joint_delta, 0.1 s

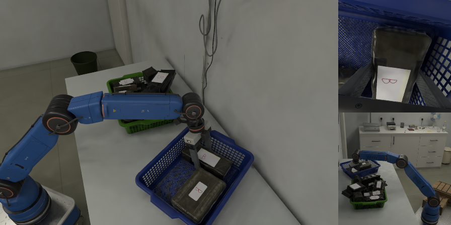R joints 65 38 54 -11 74 41, 616 -950 27, -8 -28 -96, 97 -25 -1, 90. Camera -31 -1056 886, 68 28 -67, 38 -93 -1

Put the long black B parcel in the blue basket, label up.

R499500502497498501510
